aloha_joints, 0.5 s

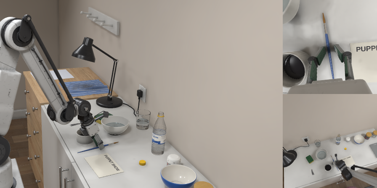R joints -20 19 153 -6 65 13, 542 163 15, 42 6 -91, 13 -99 0, 28. Torso joints 258. Camera -18 -1390 925, 41 84 -36, 91 -42 6
[-0.348, 0.326, 2.662, -0.097, 1.143, 0.235, 0.22, 0.258]

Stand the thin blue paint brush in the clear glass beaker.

[-0.348, 0.326, 2.662, -0.096, 1.143, 0.235, 0.00, 0.258]
